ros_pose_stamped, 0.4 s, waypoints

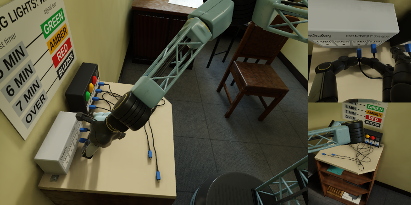R 874 61 42, 58 -1 -81, 10 -99 8, 5, tips 0 -16 157, 30 95 176, 0 12 161, -30 95 176. Camera 625 364 628, 7 -70 -71, -97 -21 11
pose: {position: {x: 0.8739, y: 0.0610, z: 0.0420}, orientation: {x: 0.950, y: 0.058, z: 0.306, w: 0.022}}
gripper: {position: 0.0053}
thumb: {thumb_x: 0.0000, thumb_y: -0.0163, thumb_z: 0.1574}
index: {index_x: 0.0303, index_y: 0.0946, index_z: 0.1761}
middle: {middle_x: 0.0000, middle_y: 0.0123, middle_z: 0.1613}
ring: {ring_x: -0.0303, ring_y: 0.0947, ring_z: 0.1761}

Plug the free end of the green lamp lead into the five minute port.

pose: {position: {x: 0.8855, y: 0.0626, z: 0.0416}, orientation: {x: 0.950, y: 0.056, z: 0.306, w: 0.022}}
gripper: {position: 0.0000}
thumb: {thumb_x: 0.0000, thumb_y: -0.0122, thumb_z: 0.1553}
index: {index_x: 0.0303, index_y: 0.0941, index_z: 0.1768}
middle: {middle_x: 0.0000, middle_y: 0.0033, middle_z: 0.1562}
ring: {ring_x: -0.0303, ring_y: 0.0945, ring_z: 0.1762}
